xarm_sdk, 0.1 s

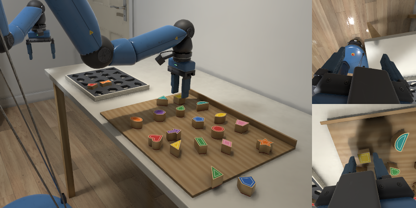R 550 -281 51, 0 0 -100, -11 -99 0, 45. L 355 447 68, 0 0 -100, 87 -50 0, 94. Base. Camera -227 -974 462, 63 66 -41, 73 -68 2
right.set_servo_cartesian([550.2, -281.3, 51.5, -179.9, 0.0, -6.1])
right.set_gripper_position(410)
left.set_servo_cartesian([355.4, 447.0, 68.3, 179.9, 0.0, 60.2])
left.set_gripper_position(850)
base.move(0.0, 0.0, 0.0)

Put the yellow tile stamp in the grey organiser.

right.set_servo_cartesian([550.3, -281.1, 38.7, -179.9, 0.0, -6.1])
right.set_gripper_position(329)
base.move(0.1, 0.1, 0.0)
